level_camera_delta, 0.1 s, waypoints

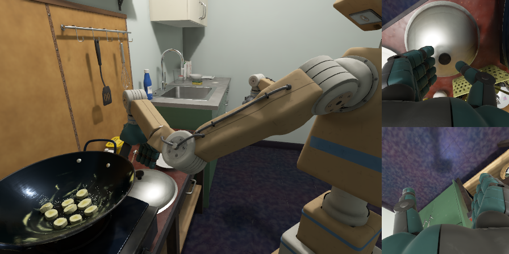R 387 471 1239, 0 100 0, -86 0 -52, 156, tips 0 -96 181, 43 93 184, 14 93 184, -14 93 184, -43 93 184. L -217 457 737, -4 100 -4, -63 -6 -78, 52, tips 0 40 180, 43 -37 184, 14 -37 184, -14 -37 184, -43 -37 184. Camera 1317, 0 37 93, 100 0 0

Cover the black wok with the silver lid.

R500500501500500500500 L500503500500500500501t500499500i500501500m500501500r500501500l500500500
